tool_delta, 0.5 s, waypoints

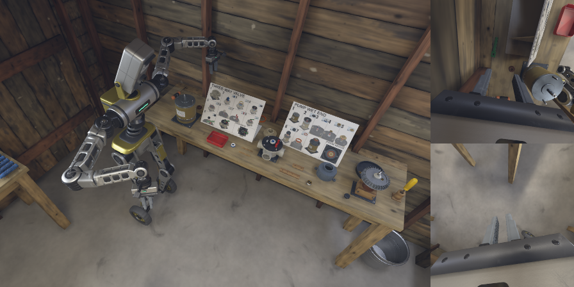R -291 1128 603, 5 94 -35, -99 0 -15, 17. L 14 1034 1622, 7 100 -6, -56 -1 -83, 46. Base. Camera 1352, 2 75 67, 100 -2 0

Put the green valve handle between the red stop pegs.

R500500500 L491463599501500501500 B500500500
